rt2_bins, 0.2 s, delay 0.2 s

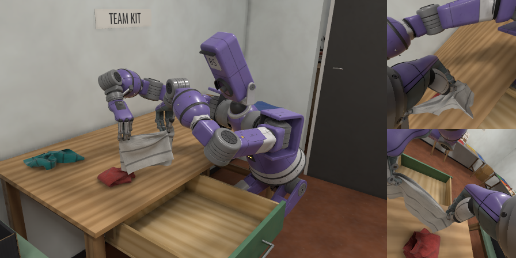R 576 -108 1013, 0 -1 -100, 0 100 -1, 0, tips 13 39 125, 22 49 125, 5 50 126, -13 47 122. L 400 -108 1013, 0 0 -100, 0 100 0, 0, tips 16 -38 124, 21 -50 125, 4 -49 126, -13 -47 121. Base. Camera 1016 1018 1491, -52 -78 -35, -84 54 3

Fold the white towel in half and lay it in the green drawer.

0 128 128 128 128 128 128 253 128 128 128 128 128 128 128 128 128 128 128 128 128 128 128 128 128 128 255 128 128 128 128 128 128 128 128 128 128 128 128 121 131 148
